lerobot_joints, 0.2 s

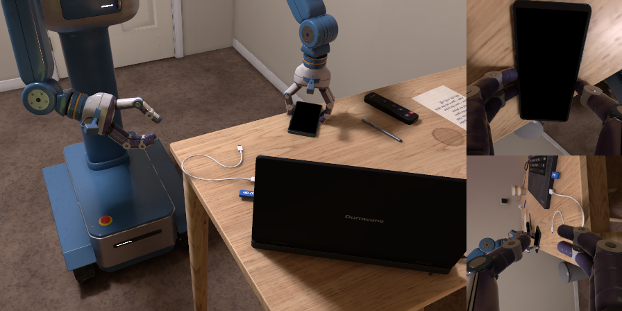R joints 125 -9 105 118 -66 11, 608 13 110, 44 84 -32, -1 -35 -94, 33, tips 0 -26 146, 12 24 146, -12 24 146. L joints 125 31 75 -24 -46 39, 585 454 17, 2 1 -100, -66 -75 -2, 71, tips 0 47 145, 12 -41 147, -12 -41 147. Torso joints 651. Camera 1412 -195 705, -69 35 -63, 44 90 3
{"right_j1.pos": 125.1, "right_j2.pos": -8.8, "right_j3.pos": 104.9, "right_j4.pos": 118.4, "right_j5.pos": -65.7, "right_j6.pos": 11.3, "right_grip.pos": 26, "right_thumb_x.pos": 0.0, "right_thumb_y.pos": -25.8, "right_thumb_z.pos": 145.5, "right_index_x.pos": 11.5, "right_index_y.pos": 24.2, "right_index_z.pos": 146.2, "right_middle_x.pos": -11.5, "right_middle_y.pos": 24.2, "right_middle_z.pos": 146.2, "left_j1.pos": 124.7, "left_j2.pos": 31.5, "left_j3.pos": 75.2, "left_j4.pos": -24.2, "left_j5.pos": -45.7, "left_j6.pos": 39.1, "left_grip.pos": 56, "left_thumb_x.pos": 0.0, "left_thumb_y.pos": 47.3, "left_thumb_z.pos": 145.3, "left_index_x.pos": 11.5, "left_index_y.pos": -40.7, "left_index_z.pos": 146.8, "left_middle_x.pos": -11.5, "left_middle_y.pos": -40.7, "left_middle_z.pos": 146.6, "t1.pos": 651.0}

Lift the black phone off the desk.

{"right_j1.pos": 125.1, "right_j2.pos": -8.8, "right_j3.pos": 105.0, "right_j4.pos": 118.5, "right_j5.pos": -65.7, "right_j6.pos": 11.2, "right_grip.pos": 26, "right_thumb_x.pos": 0.0, "right_thumb_y.pos": -25.8, "right_thumb_z.pos": 145.6, "right_index_x.pos": 11.5, "right_index_y.pos": 24.5, "right_index_z.pos": 146.3, "right_middle_x.pos": -11.5, "right_middle_y.pos": 24.5, "right_middle_z.pos": 146.3, "left_j1.pos": 125.5, "left_j2.pos": 32.0, "left_j3.pos": 76.6, "left_j4.pos": -25.4, "left_j5.pos": -45.5, "left_j6.pos": 46.9, "left_grip.pos": 45, "left_thumb_x.pos": 0.0, "left_thumb_y.pos": 38.1, "left_thumb_z.pos": 145.0, "left_index_x.pos": 11.5, "left_index_y.pos": -33.4, "left_index_z.pos": 146.4, "left_middle_x.pos": -11.5, "left_middle_y.pos": -32.9, "left_middle_z.pos": 146.1, "t1.pos": 651.1}
